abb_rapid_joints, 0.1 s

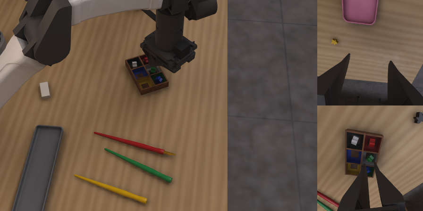R joints 36 51 49 81 90 73, 410 6 849, 0 0 -100, 60 80 0, 16. L joints 0 24 78 78 89 -1, 397 296 906, 0 -2 -100, 2 100 -2, 75. Camera 520 -741 1683, -8 59 -80, 99 15 2
T_ROB_R: MoveAbsJ [36.0,50.6,48.5,80.6,89.9,72.6], vmax, fine, tool0;
T_ROB_R: g_MoveTo 16.2;
T_ROB_L: MoveAbsJ [0.2,24.5,78.2,77.6,88.6,-1.2], vmax, fine, tool0;
T_ROB_L: g_MoveTo 75.0;

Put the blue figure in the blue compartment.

T_ROB_R: MoveAbsJ [33.3,53.5,44.7,81.6,89.9,57.0], vmax, fine, tool0;
